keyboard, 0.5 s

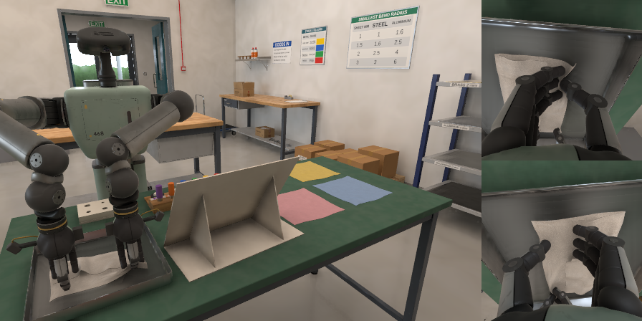R -448 506 632, -3 100 7, -51 -7 86, 36, tips 0 -27 145, 23 26 147, 0 26 147, -23 26 147. L -294 504 687, 0 100 0, 50 0 -87, 0, tips 0 6 143, 23 -4 145, 0 -11 147, -23 -4 145. Base. Camera 537, 0 30 95, 100 0 0

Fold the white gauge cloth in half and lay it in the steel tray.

R> d4 f3 s13
